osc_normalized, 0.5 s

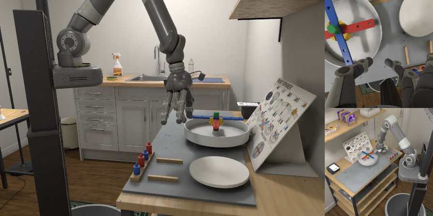R 440 -360 147, 14 -16 -98, -76 -65 0, 32, tips 0 -29 176, 30 125 157, 0 27 178, -30 125 157. Base. Camera 33 -1181 416, 34 91 -25, 93 -36 -2

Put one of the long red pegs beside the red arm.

[-0.661, -0.086, -0.159, -0.049, -0.028, -0.328, 0.58, 0.000, 0.000, 0.000, 0.000, 0.000, 0.000, 0.000, 0.000, 0.000, 0.000, 0.000, 0.000, 0.000, 0.000, 0.000]
